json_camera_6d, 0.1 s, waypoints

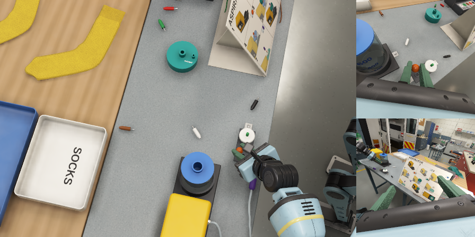R 581 -493 1547, -92 35 18, -36 -93 -5, 110. L 178 92 1612, -40 -29 87, 82 -54 20, 20. Base. Camera 1638, -1 -37 -93
{"right": {"position": [0.581, -0.493, 1.547], "rotation": [-0.153, 0.112, -0.982, -0.363, -0.931, -0.049], "gripper": 0.110}, "left": {"position": [0.178, 0.092, 1.612], "rotation": [-0.413, -0.787, -0.458, 0.817, -0.542, 0.196], "gripper": 0.020}, "base": [0.000, 0.000, 0.000]}

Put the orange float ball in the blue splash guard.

{"right": {"position": [0.581, -0.493, 1.547], "rotation": [-0.153, 0.112, -0.982, -0.363, -0.931, -0.049], "gripper": 0.110}, "left": {"position": [0.157, 0.084, 1.557], "rotation": [-0.509, -0.709, -0.488, 0.699, -0.671, 0.247], "gripper": 0.017}, "base": [0.000, 0.000, 0.000]}
